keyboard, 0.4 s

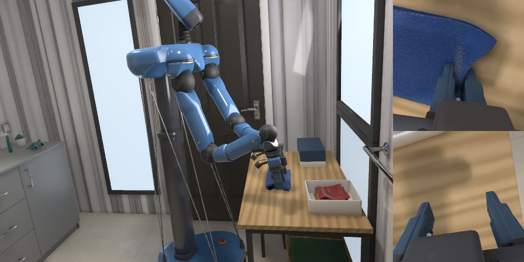R 299 585 1243, 17 98 -11, -33 -5 -94, 68. L 332 694 1451, 5 98 20, -27 20 -94, 14. Base. Camera 712, -3 25 97, 99 11 0

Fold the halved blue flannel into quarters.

L> r1 w2 x8
